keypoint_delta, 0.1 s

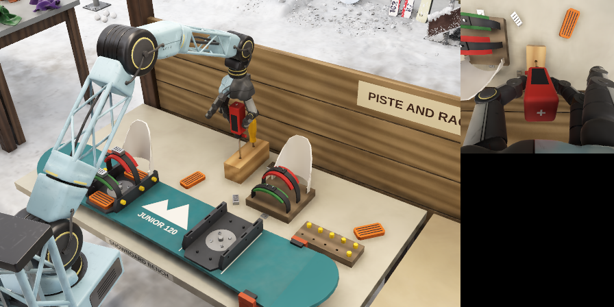R -34 1010 1614, -4 100 1, -80 -4 60, 34, tips 0 -28 174, 30 106 172, 0 29 177, -30 95 176. Base. Camera 1239, -4 58 81, 100 6 0

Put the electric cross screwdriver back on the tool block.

R501505499487499510511500492t500536484i500502499m500445468r500500500 B500500500
